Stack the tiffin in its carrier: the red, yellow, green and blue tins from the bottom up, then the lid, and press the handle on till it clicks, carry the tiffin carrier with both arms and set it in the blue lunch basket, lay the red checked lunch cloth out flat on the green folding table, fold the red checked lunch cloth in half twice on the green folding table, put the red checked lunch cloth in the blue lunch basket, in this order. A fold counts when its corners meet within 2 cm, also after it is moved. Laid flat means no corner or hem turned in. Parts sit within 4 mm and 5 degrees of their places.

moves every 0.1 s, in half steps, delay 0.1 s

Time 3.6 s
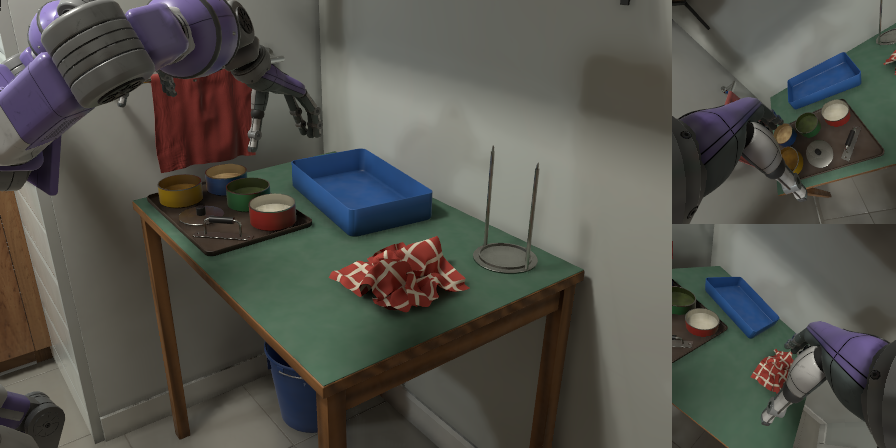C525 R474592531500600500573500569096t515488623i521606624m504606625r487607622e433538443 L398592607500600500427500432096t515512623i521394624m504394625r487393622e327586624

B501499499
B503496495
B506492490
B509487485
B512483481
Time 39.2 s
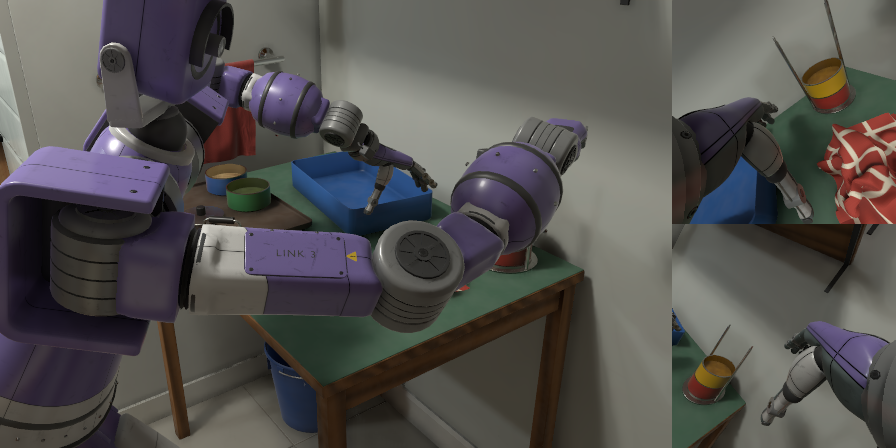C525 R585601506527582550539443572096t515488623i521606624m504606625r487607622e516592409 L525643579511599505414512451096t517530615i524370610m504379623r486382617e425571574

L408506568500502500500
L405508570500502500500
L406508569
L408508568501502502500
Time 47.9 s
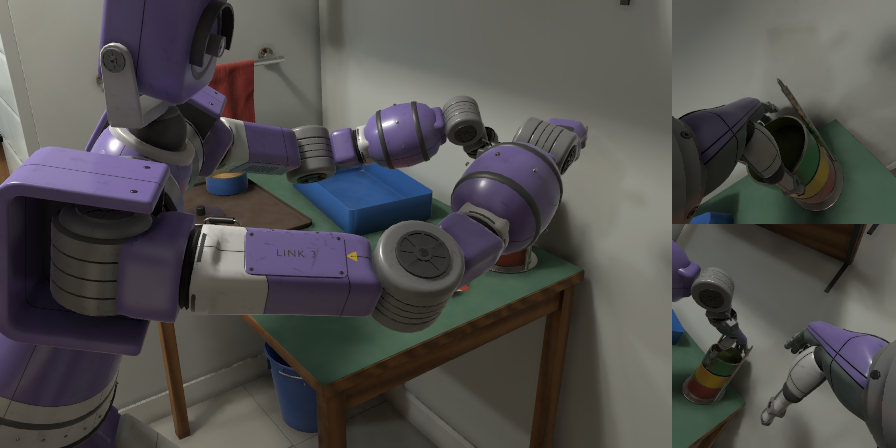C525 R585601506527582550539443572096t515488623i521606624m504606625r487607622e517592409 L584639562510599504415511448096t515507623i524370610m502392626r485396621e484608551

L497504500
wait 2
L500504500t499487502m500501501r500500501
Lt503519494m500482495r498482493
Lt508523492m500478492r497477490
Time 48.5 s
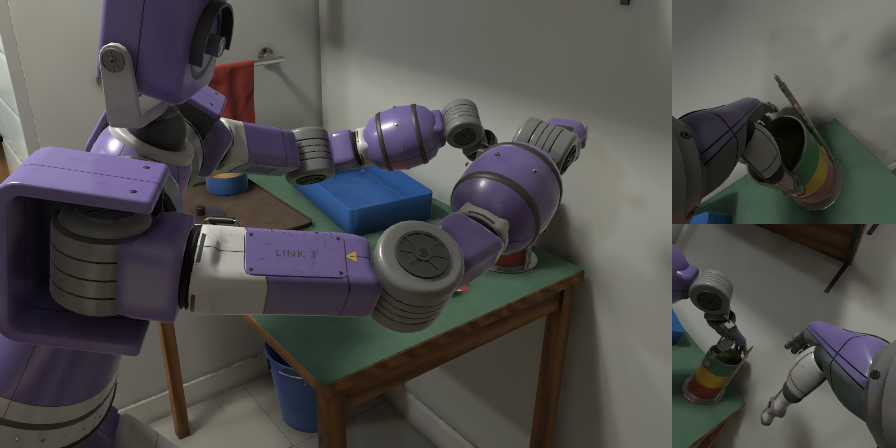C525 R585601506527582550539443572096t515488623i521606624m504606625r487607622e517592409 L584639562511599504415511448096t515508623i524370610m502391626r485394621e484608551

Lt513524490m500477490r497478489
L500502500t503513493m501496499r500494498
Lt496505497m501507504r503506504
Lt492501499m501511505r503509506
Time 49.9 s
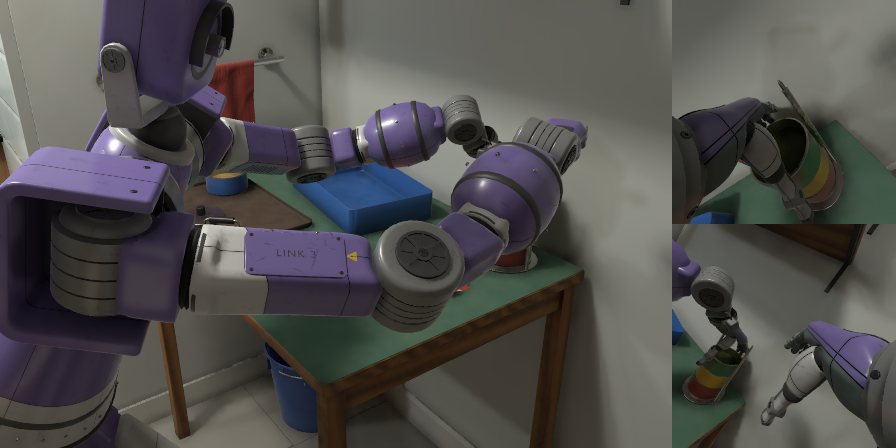C525 R585601506527582550539443572096t515488623i521606624m504606625r487607622e517592409 L583635561511599504415511448096t517531614i524370610m504380623r486382618e483607552

L421466468
L404488470e426500552
L394502492498498501500e410490558
L391508519498494501500
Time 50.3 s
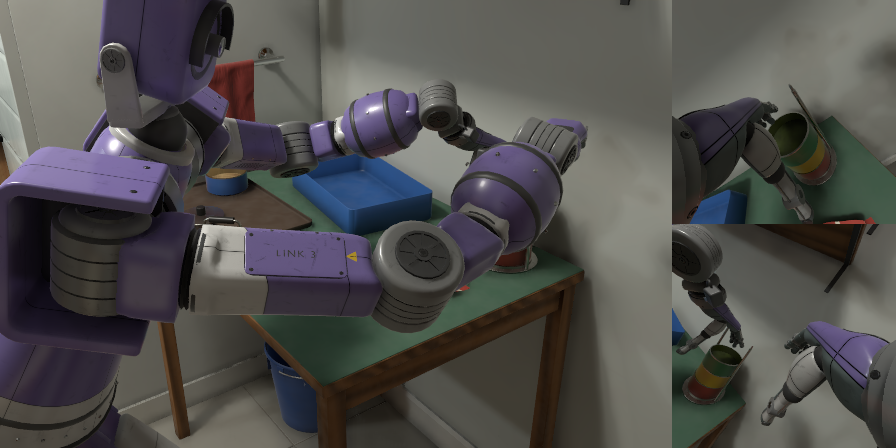C525 R585601506527582550539443572096t515488623i521606624m504606625r487607622e517592409 L567629555511599504415512448096t517531614i524370610m504380623r486382617e468606562

L399510546498492501500
L405514562500492503500
L413514571500492503500
L412514575498492501500
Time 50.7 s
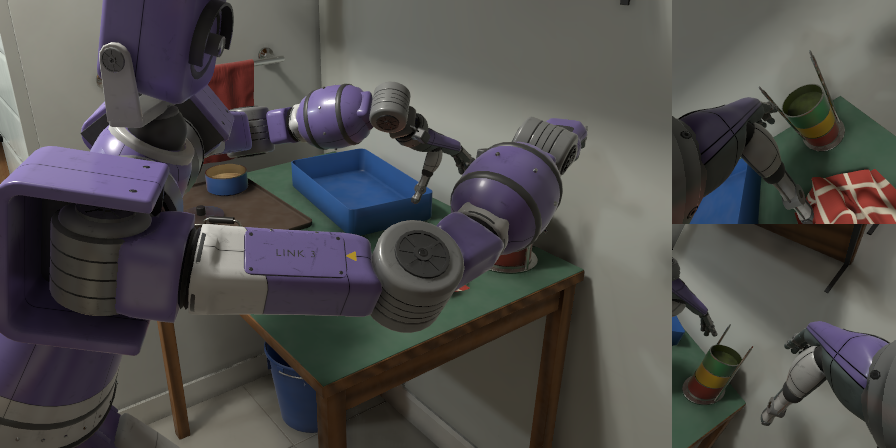C525 R585601506527582550539443572096t515488623i521606624m504606625r487607622e516592409 L546631565511599505418511443096t517531614i524370610m504380623r486382617e447595573

L416512571500492500500e418324519
L416510568501494502500e439322495
L413510571500492503500e450358480
L413510574498492501500
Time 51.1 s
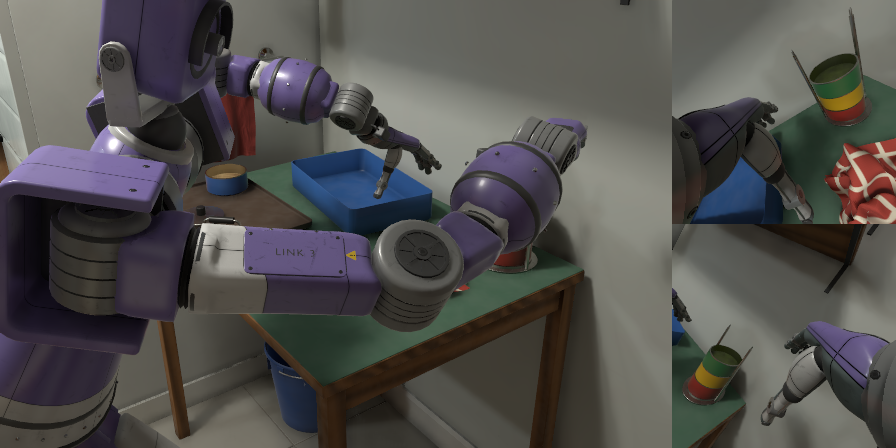C525 R585601506527582550539443572096t515488623i521606624m504606625r487607622e516592409 L531633578510599506421512440096t517531614i524370610m504380623r487382617e435568575

L413510574500492500500
L413512574500492500500
L415512573500492500500
L413514574501492502500
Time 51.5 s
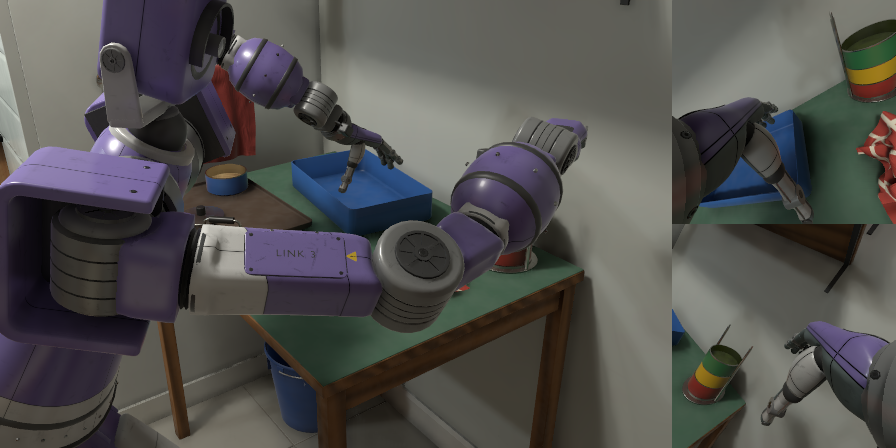C525 R585601506527582550539443572096t515488623i521606624m504606625r487607622e516592409 L511636595510599506425511435096t517531614i524370610m504380623r487382617e424549568

L413514574501490502500
L415514573501490502500
L414512575501492502500
L415512573500492500500
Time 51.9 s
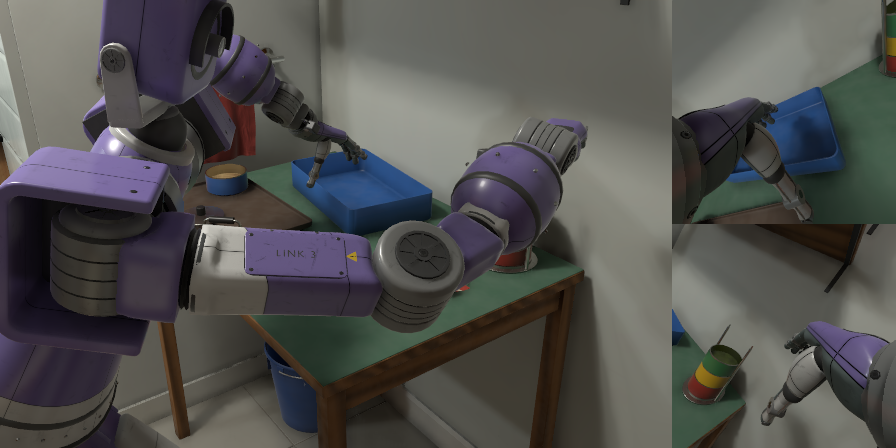C525 R585601506527582550539443572096t515488623i521606624m504606625r487607622e516592409 L493639610509599507429511430096t517531614i524370610m504380623r487382617e417546566

L413512574500492500500
L415514573501492502500
L413514574501492502500
L413514574501492502500
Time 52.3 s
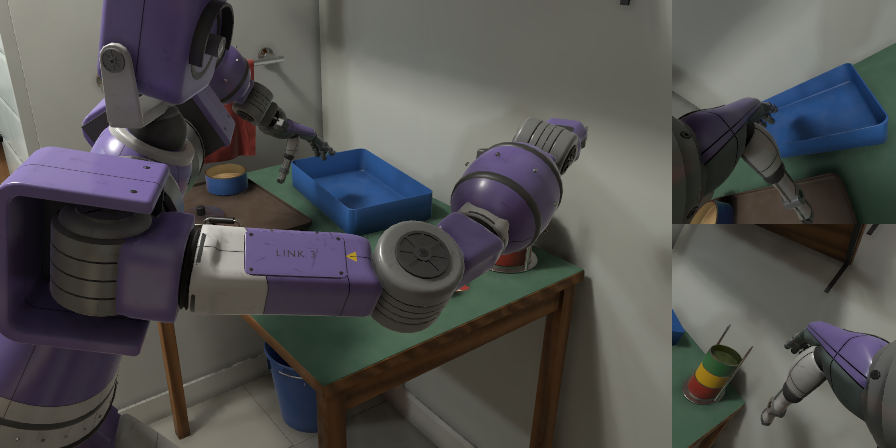C525 R585601506527582550539443572096t515488623i521606624m504606625r487607622e517592409 L475641625508599508433511427096t517531614i524370610m504380623r487382617e414547565

L416514571501492502500
L416512571501490502500
L413512574500490500500
L413512574502492499500
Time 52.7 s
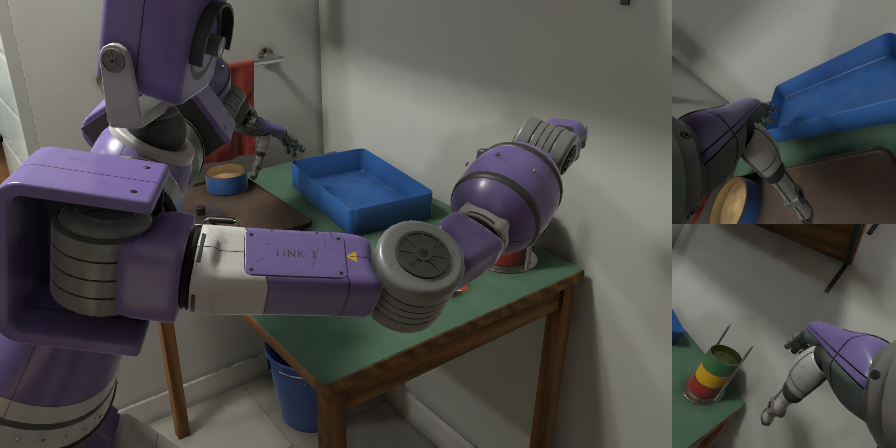C525 R585601506527582550539443572096t515488623i521606624m504606625r487607622e517592409 L457644640508599508438511423096t517531614i524370610m504380623r487382617e415552567

L417514573503492500500
L417514573501490502500
L416514571501490502500
L419512566501492502500
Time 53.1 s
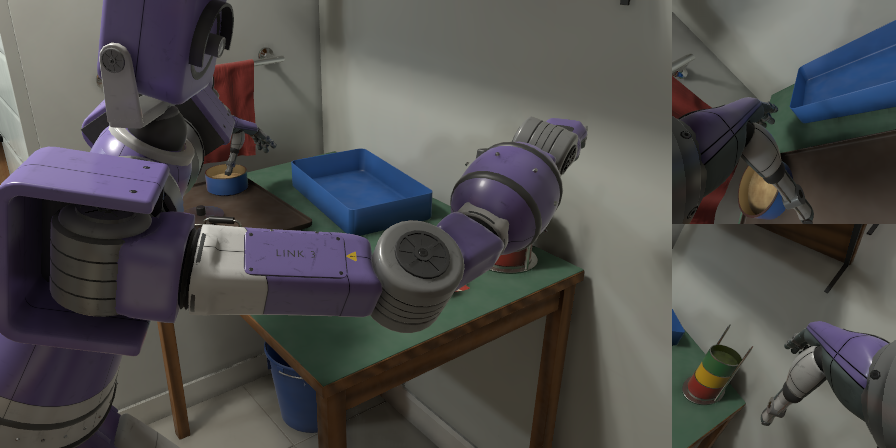C525 R585601506527582550539443572096t515488623i521606624m504606625r487607622e517592409 L439647654507599509442511419096t517531614i524370610m504380623r487382617e418563572

L437510553501494502500
L458506540
L483500520503498500500
hold
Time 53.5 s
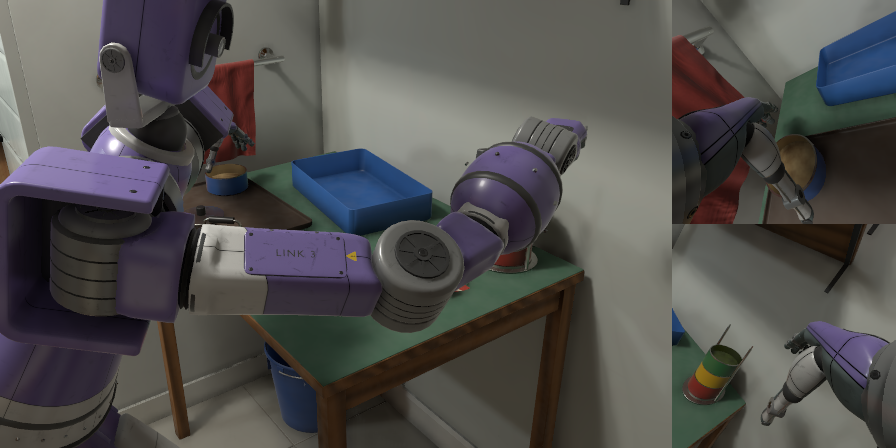C525 R585601506527582550539443572096t515488623i521606624m504606625r487607622e517592409 L428649664507599509445512417096t517531614i524370610m504380623r486382617e422577574

hold
hold
hold
L498500501
hold
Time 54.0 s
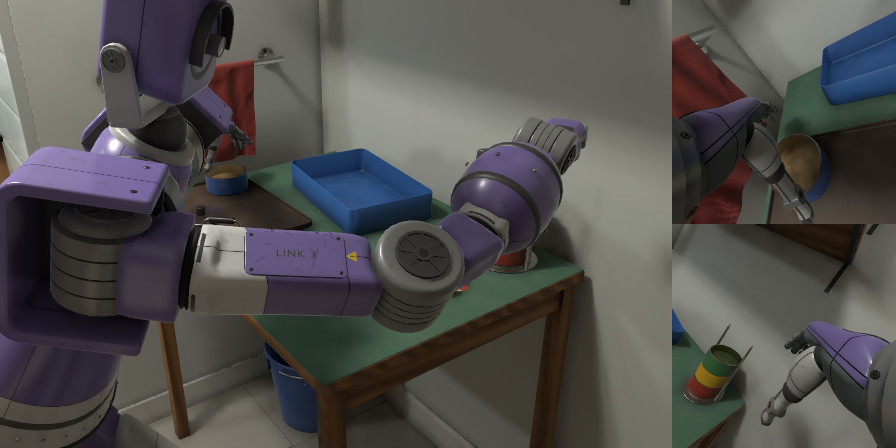C525 R585601506527582550539443572096t515488623i521606624m504606625r487607622e517592409 L427648664507599510445512417096t517531614i524370610m504380623r487382617e421576574

hold
L500512500
L502520499
L506522500e522526504
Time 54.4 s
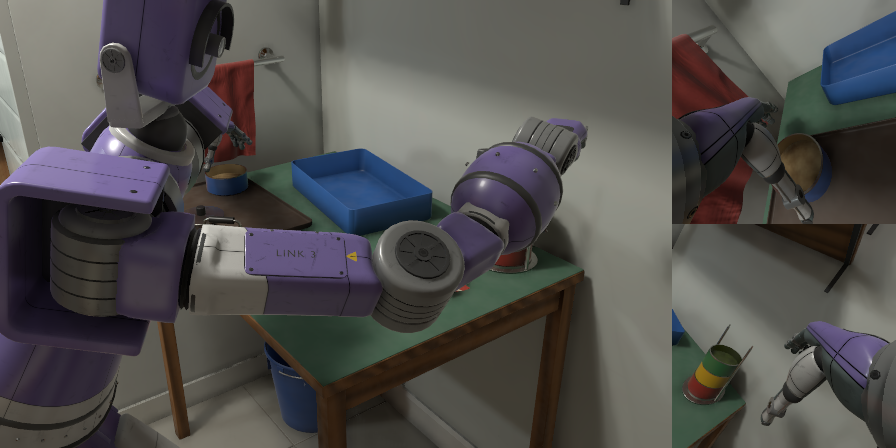C525 R585601506527582550539443572096t515488623i521606624m504606625r487607622e517592409 L427650664507599510445512417096t517531614i524370610m504380623r487382617e422578574

L503522500e530536503
L500536500e532556503
L498546501
L497546500
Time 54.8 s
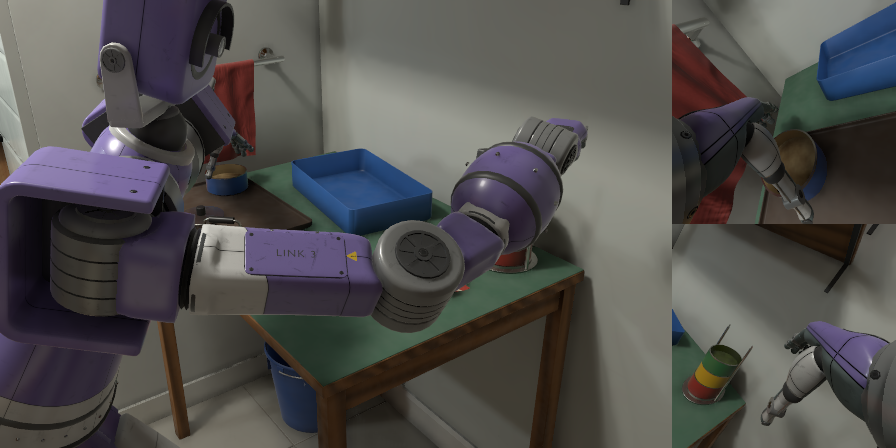C525 R585601506527582550539443572096t515488623i521606624m504606625r487607622e517592409 L428656664507599510445512417096t517531614i524370610m504380623r486382617e427588574

L497536500
L499522498
L499512498
hold
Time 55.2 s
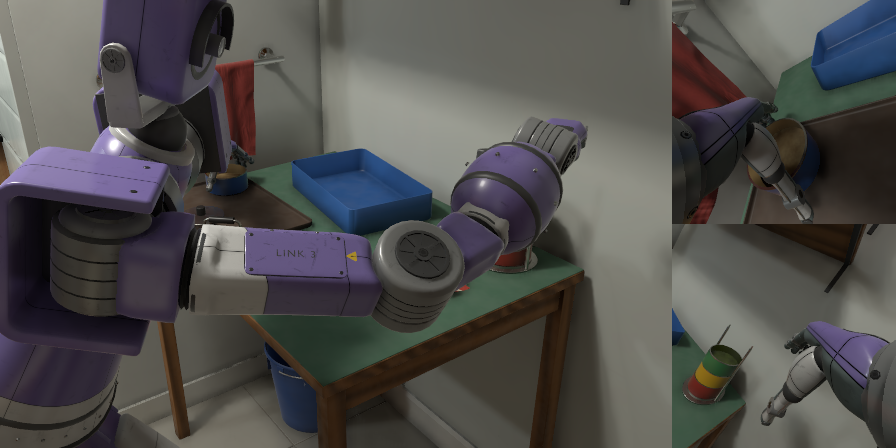C525 R585601506527582550539443572096t515488623i521606624m504606625r487607622e517592409 L427662664507599510445512417096t517531614i524370610m504380623r487382617e426595573

hold
Lt501500500r500501501
Lt499495503m500516503r501515504
Lt498485508m500525505r501521506
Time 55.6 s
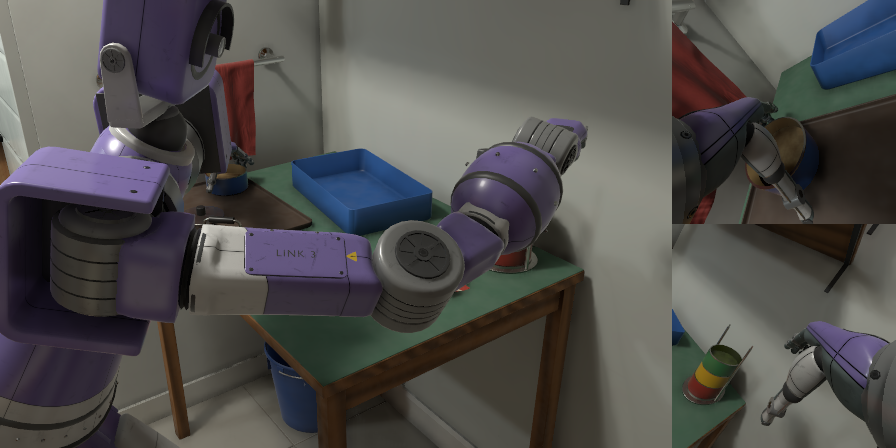C525 R585601506527582550539443572096t515488623i521606624m504606625r487607622e517592409 L427662664507599510445512417096t518530614i524370610m504383624r487386619e426595573

Lt497474510m500524504r500519504
Lt498472508m500520501r500514501
Lt495470505m500525500r500515501
Lt493473503r501520501
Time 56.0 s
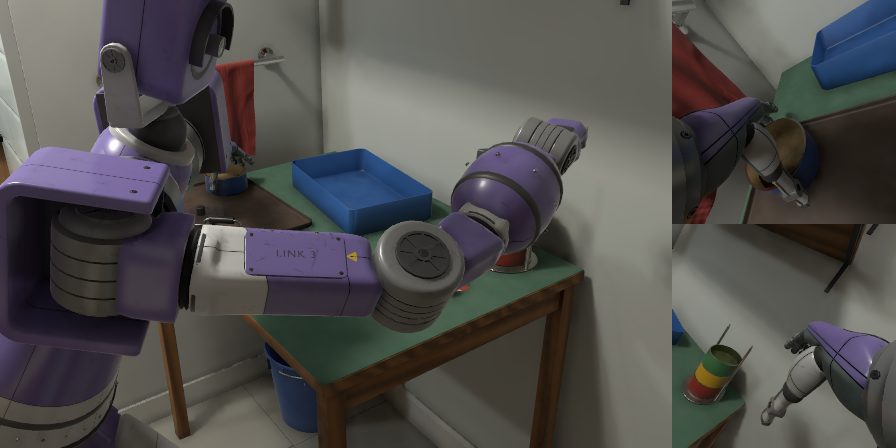C525 R585601506527582550539443572096t515488623i521606624m504606625r487607622e517592409 L428662664507599511445513417096t516514621i524370610m503397627r486399622e426595573

Lt495479503m500526500r502524501
Lt497479503
Lt495478503m501523499r503521500
Lt490477503m501522499r503519500
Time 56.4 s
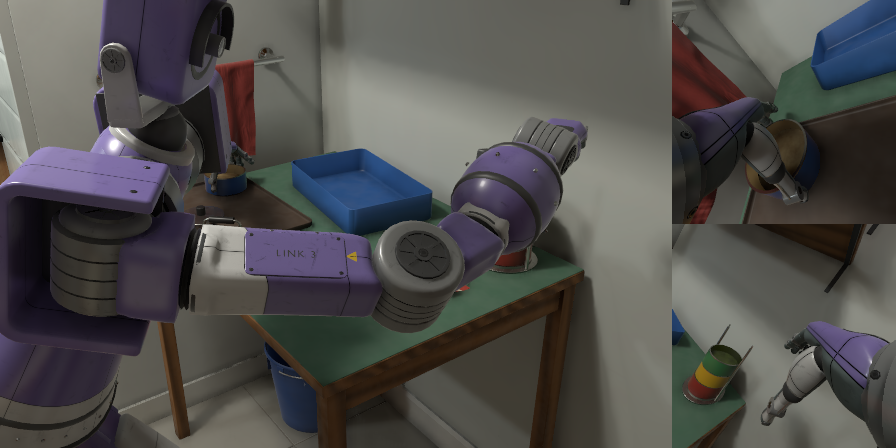C525 R585601506527582550539443572096t515488623i521606624m504606625r487607622e517592409 L428662664507599511445513417096t517514620i524370610m503400627r486402623e426595573

hold
hold
L503486500
L506472498
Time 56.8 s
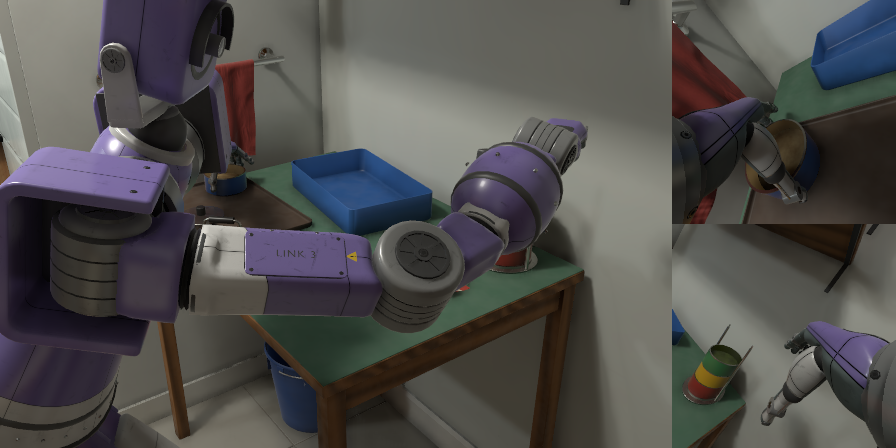C525 R585601506527582550539443572096t515488623i521606624m504606625r487607622e517592409 L428662664507599510445513417096t515514621i524370610m503399627r486402622e426594573

L506466492
L520468477
L535470467498504501500
L549468465500508500500
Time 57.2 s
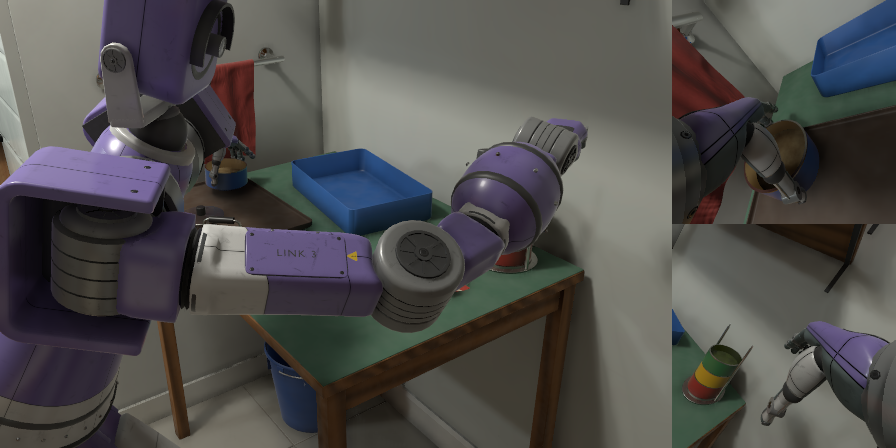C525 R585601506527582550539443572096t515488623i521606624m504606625r487607622e517592409 L432656660507599510445513417096t514514621i524370610m503399627r486402622e423574574

L557472455498508501500
L573470441500508500500
L584468432499508498500
L585468427499510498500
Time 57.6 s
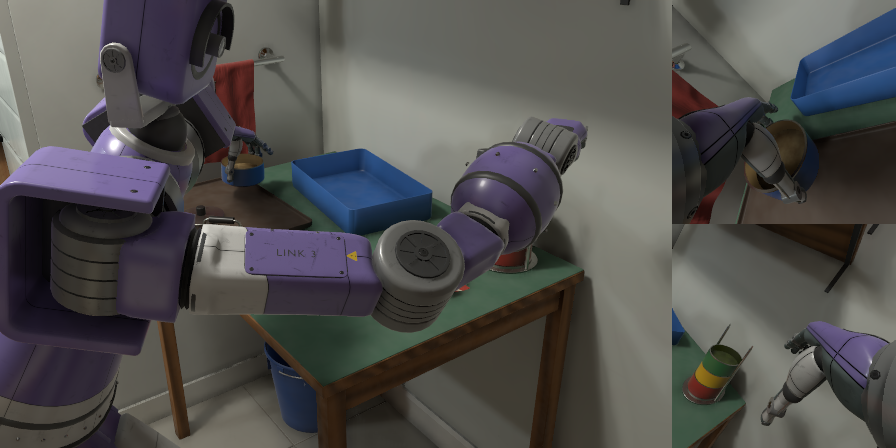C525 R585601506527582550539443572096t515488623i521606624m504606625r487607622e517592409 L446650649507599510441513420096t514514621i524370610m503399627r486401622e418558571

L585470427499510498500
L585470427499508498500
L582470430499508498500
L584470429500508500500
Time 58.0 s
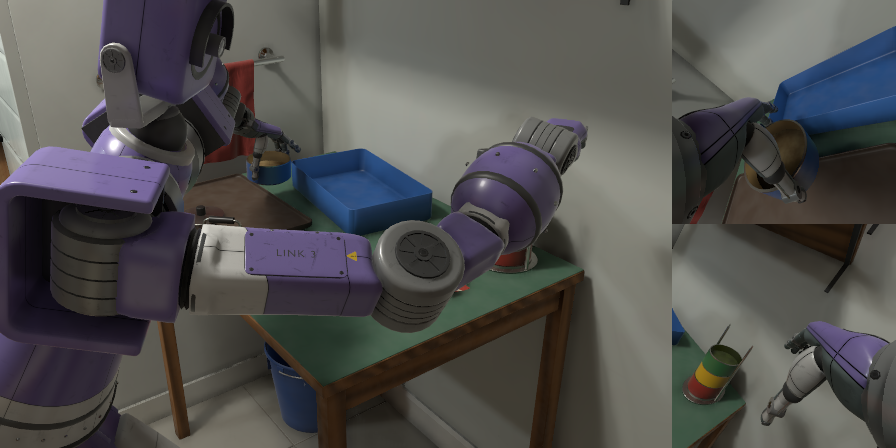C525 R585601506527582550539443572096t515488623i521606624m504606625r487607622e517592409 L463643635508599510436513424096t514514621i524370610m503399627r486401622e413549566

L584472429500508500500
L584472429498510501500
L584470429497510500500
L581470431499508498500
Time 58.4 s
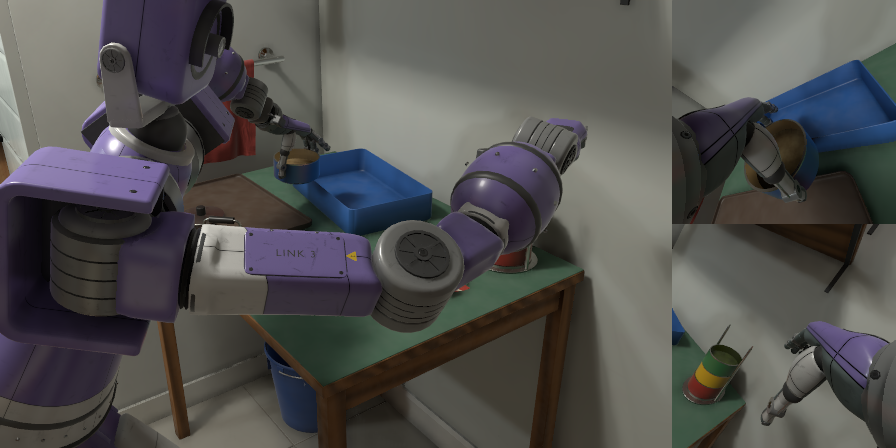C525 R585601506527582550539443572096t515488623i521606624m504606625r487607622e517592409 L481637620508599509432512428096t514513621i524370610m502398627r486400622e413546565

L582470430499508498500
L585470427500508500500
L584472429500508500500
L585470427499508498500
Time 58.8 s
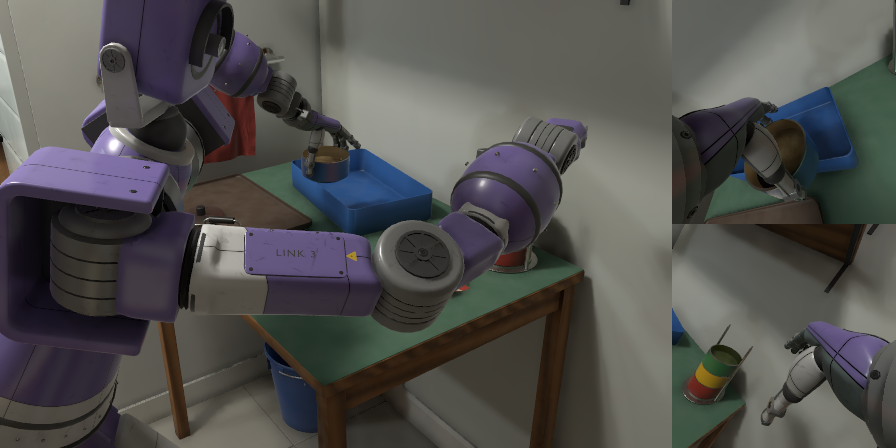C525 R585601506527582550539443572096t515488623i521606624m504606625r487607622e517592409 L498631606509599509428512432096t515512622i524370610m502397627r486400622e416546566

L584470429499510498500e527522516
L581470431500510500500
L584472429500510500500
L582474430500508500500
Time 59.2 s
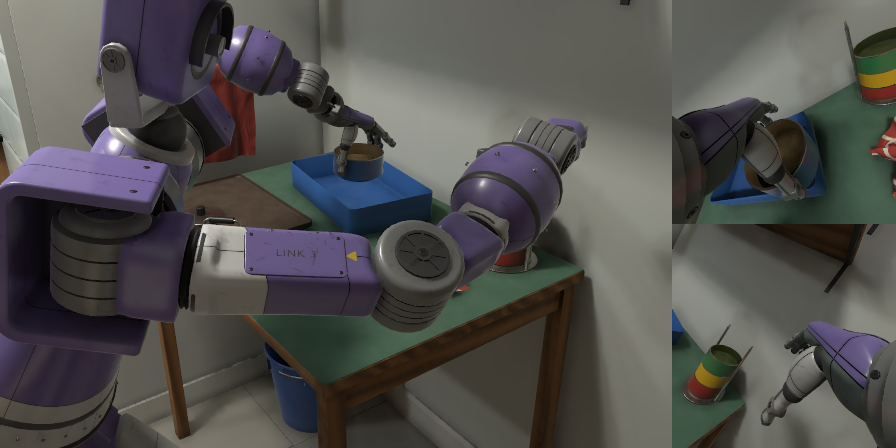C525 R585601506527582550539443572096t515488623i521606624m504606625r487607622e517592409 L515626592509599508424512436096t515512622i524370610m502397627r486399622e422552569

L587476429499510498500
L585478430502510499500
L585482430502508499500
L584484432500506497500e589676510
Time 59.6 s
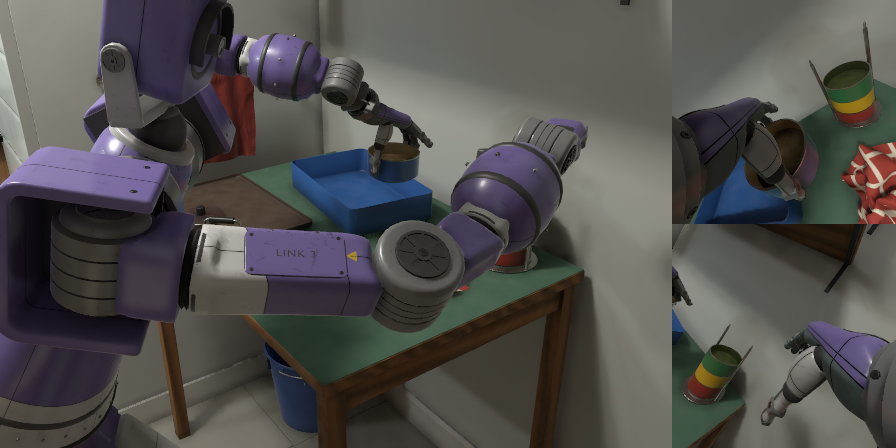C525 R585601506527582550539443572096t515488623i521606624m504606625r487607622e517592409 L533622577509599507420512442096t515512622i524370610m502397627r486399622e435570575

L581490434499506498500e602678485
L584492429499508498500e619640462
L591498428500508500500e619594451
L595504432502508499500e613560446
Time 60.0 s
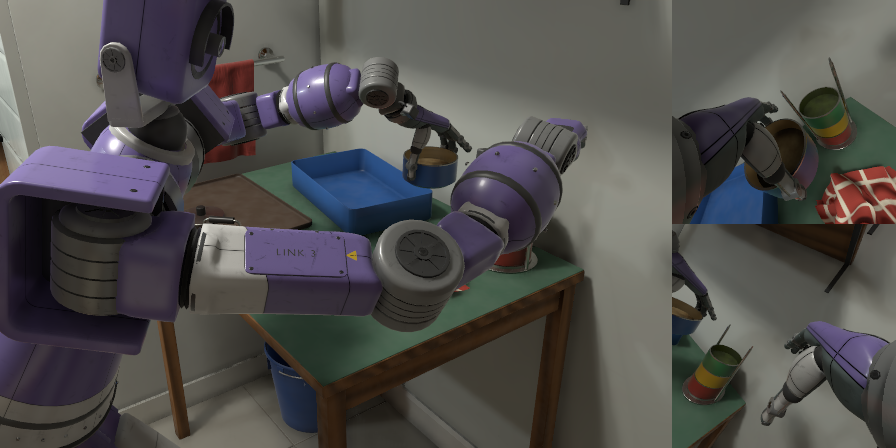C525 R585601506527582550539443572096t515488623i521606624m504606625r487607622e516592409 L548620565510599506418512445096t515512622i524370610m502397627r486399622e451596572

L598508445502506499500
L598510467502504499500
L588508481
L565506496
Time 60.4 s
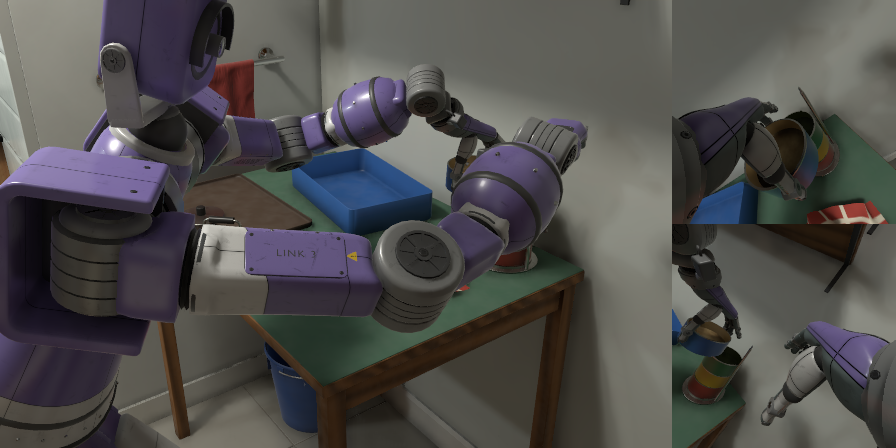C525 R585601506527582550539443572096t515488623i521606624m504606625r487607622e517592409 L570622555510599506415512448096t515512622i524370610m502397627r486399622e477605558

L538504501
hold
hold
hold
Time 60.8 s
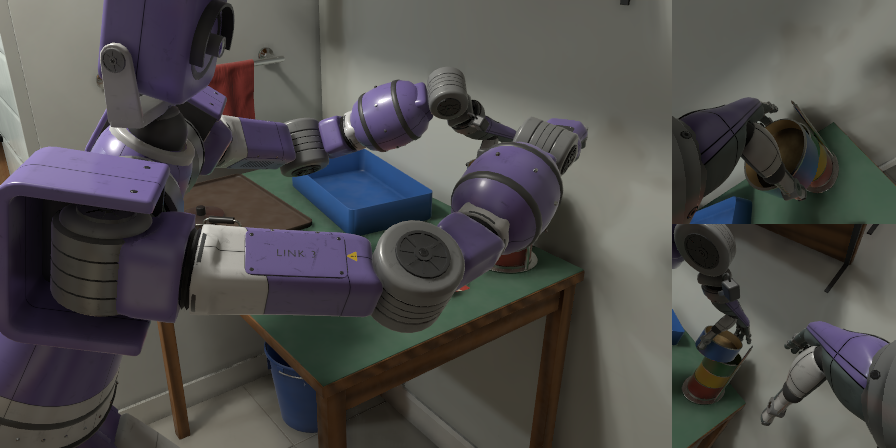C525 R585601506527582550539443572096t515488623i521606624m504606625r487607622e517592409 L575623555511599506415512448096t515512622i524370610m502397627r486399622e480605555

hold
L503500503
L514502509499500498500
L527502516495500497500
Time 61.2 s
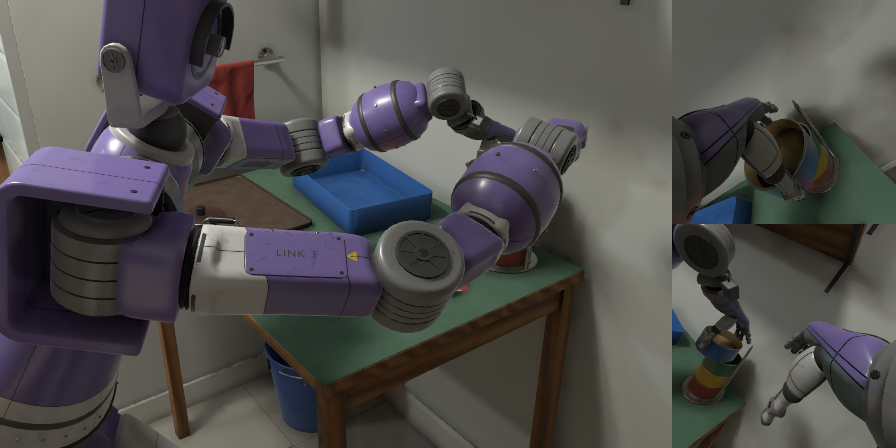C525 R585601506527582550539443572096t515488623i521606624m504606625r487607622e517592409 L576623556511599506416513448096t515512622i524370610m502397627r486399622e481605555

L537504521
L538504522
L531508518
L523512514
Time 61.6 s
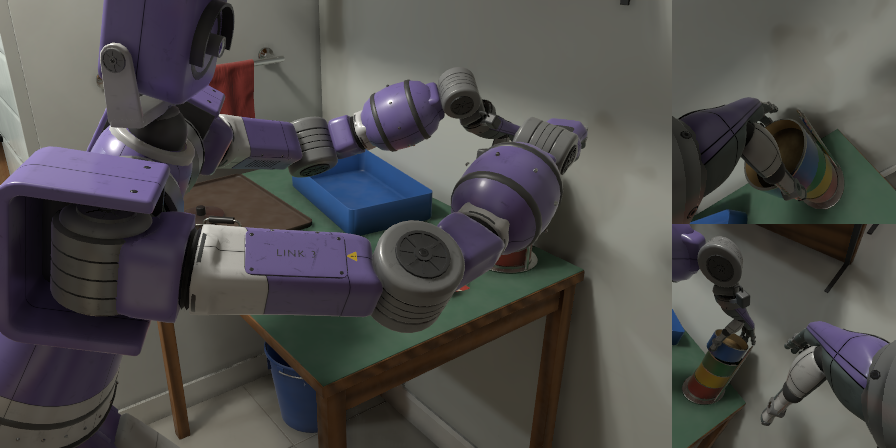C525 R585601506527582550539443572096t515488623i521606624m504606625r487607622e517592409 L584625561512599504416512448096t515512622i524370610m502397627r486399622e486604551

L514518507
L505520503
L500514500
hold
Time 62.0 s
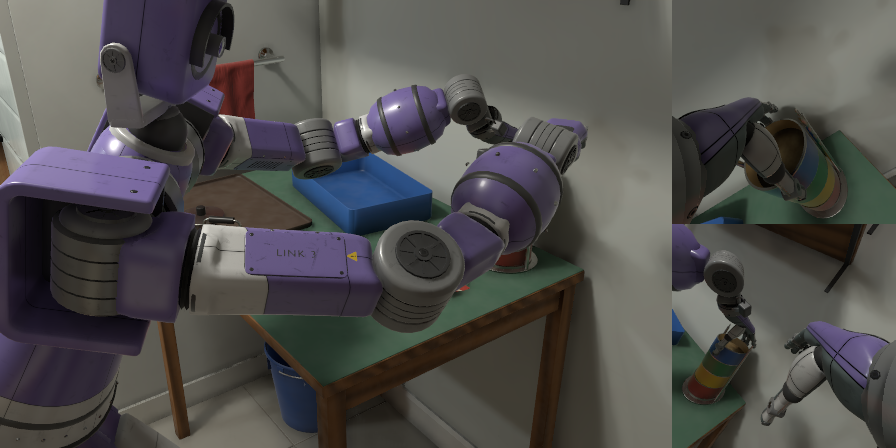C525 R585601506527582550539443572096t515488623i521606624m504606625r487607622e517592409 L585628562512599504416513448096t515512622i524370610m502397627r486399622e486605550

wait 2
Lt499512496m500484497r499485497
Lt502518493m500478494r498479493
Lt507518493m500476492r497477491
L500502500t507511495m500486495r498484493
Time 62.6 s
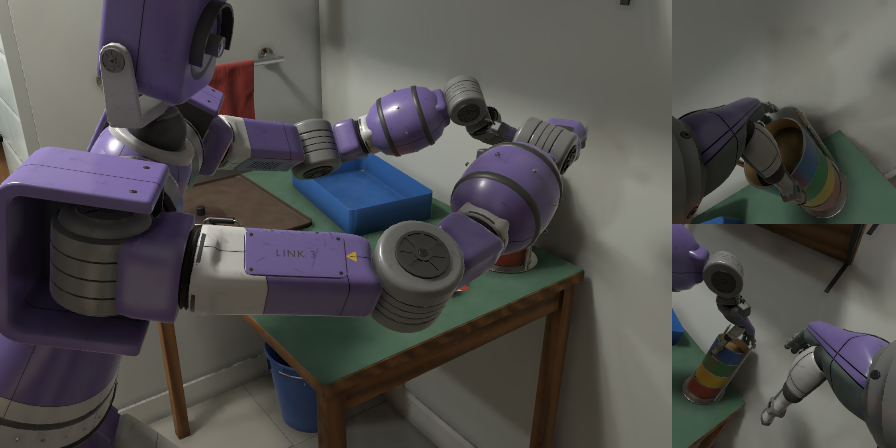C525 R585601506527582550539443572096t515488623i521606624m504606625r487607622e517592409 L585628562512599504416512448096t515524618i524370610m502380624r484384618e486605550

Lt502505497m501500500r501499500
Lt498503498m501506503r503505503
Lt497503498m501507503r503507504
Lt498501499m501504501r502504502
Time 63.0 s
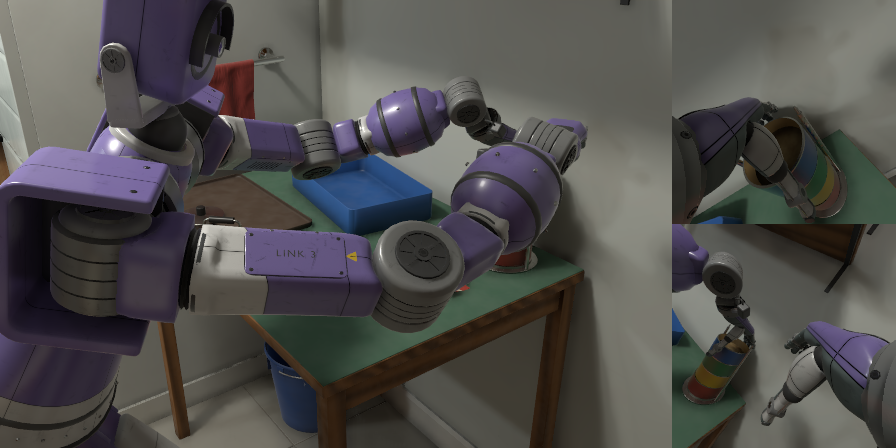C525 R585601506527582550539443572096t515488623i521606624m504606625r487607622e517592409 L585628561512599504416512448096t519531614i524370610m503377622r485379616e486605550

hold
hold
L500480500
L500460500
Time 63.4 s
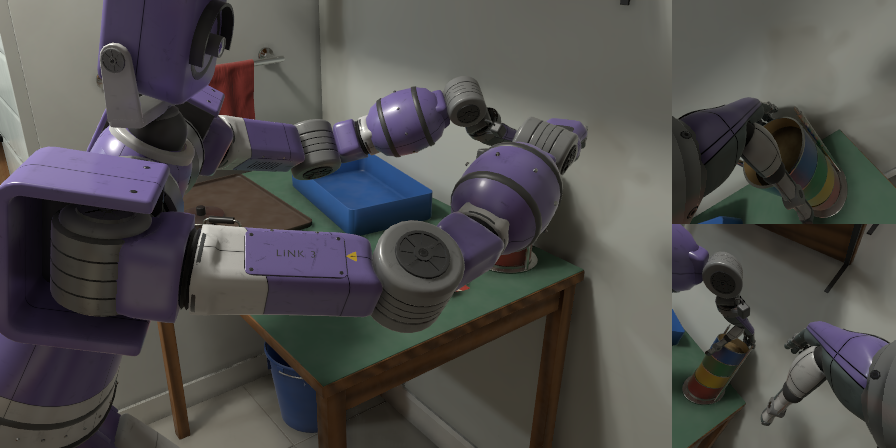C525 R585601506527582550539443572096t515488623i521606624m504606625r487607622e517592409 L585628562512599504416512448096t517532614i524370610m504380623r486382618e486605550

L500448500
L500456500
L500472500
hold
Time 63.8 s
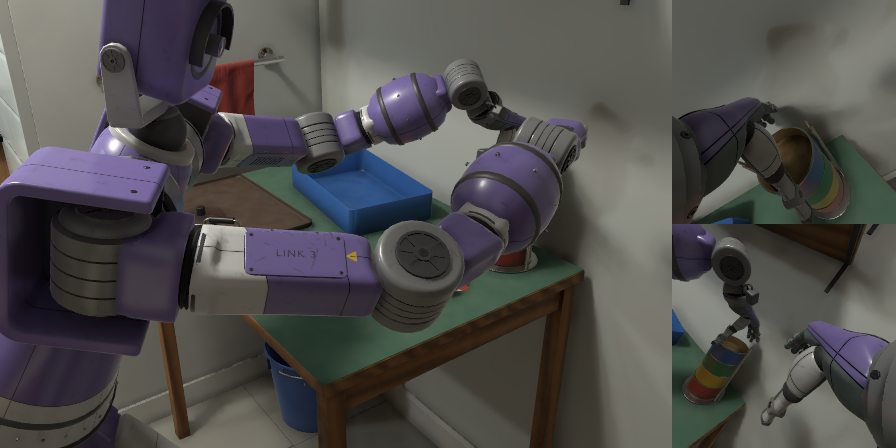C525 R585601506527582550539443572096t515488623i521606624m504606625r487607622e517592409 L585619562512599504416513448096t517532613i524370610m504380623r486382618e488601550

hold
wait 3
Lt500498501i500503502m500501500r500502501
Lt499492504i500511507m501504501r500524505
Lt499486507i500515509m502509502r501558494
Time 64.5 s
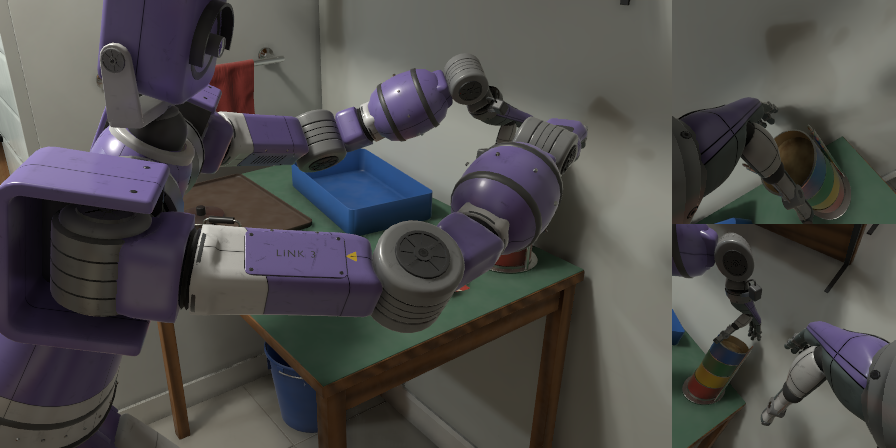C525 R585601506527582550539443572096t515488623i521606624m504606625r487607622e517592409 L585618562512599504416512448096t517529615i524374613m504381623r486388620e488601550

Lt498484508i500517510m502511502r503571464
Lt499488506m501510502r504550446
Li499510505r503521459
Lt500497501
